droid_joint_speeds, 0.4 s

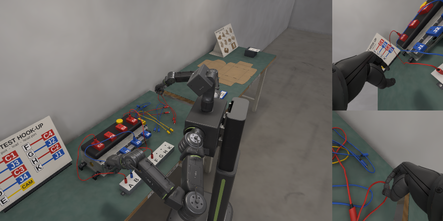R joints 102 84 -111 97 71 -45 32, 524 -481 98, 4 0 -100, 98 -18 4, 0, tips 14 32 91, 16 43 92, 6 38 53, -9 36 47, -18 35 43. L joints 115 116 -92 131 85 -60 -2, 380 428 236, 30 11 -95, -92 29 -26, 14, tips 12 -21 104, 13 -59 105, 5 -36 62, -8 -34 56, -18 -33 50. Torso joints 655. Base. Camera -135 1075 1137, 29 -76 -58, -93 -36 1

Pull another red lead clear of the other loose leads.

[-0.40, -0.55, -0.09, -1.10, 0.91, 0.45, -0.83, 0.99, 0.000, 0.000, 0.000, 0.000, 0.000, 0.000, 0.000, 0.000, 0.000, 0.000, 0.000, 0.000, 0.000, 0.000, 0.000, -0.01, 0.00, 0.01, 0.00, 0.00, 0.00, 0.00, 0.82, 0.000, 0.000, 0.000, 0.000, 0.000, 0.000, 0.000, 0.000, 0.000, 0.000, 0.000, 0.000, 0.000, 0.000, 0.000, 0.000, 0.000, 0.000, 0.000]
